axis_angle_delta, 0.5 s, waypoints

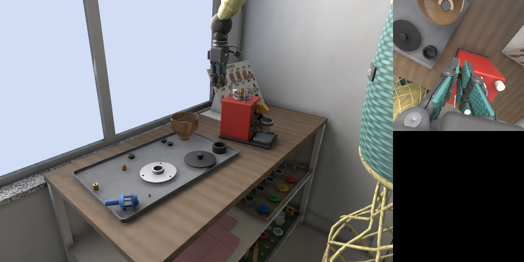R 679 -424 1048, 1 0 -100, -6 -100 0, 8. Base. Camera 301 628 1327, 38 -83 -42, -91 -42 1

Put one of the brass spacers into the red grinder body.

position: -3.5 -7.0 0.4; rotation: -0.72 0.69 -0.08 0.4; gripper: 0.0
base: 0.0 0.0 0.0
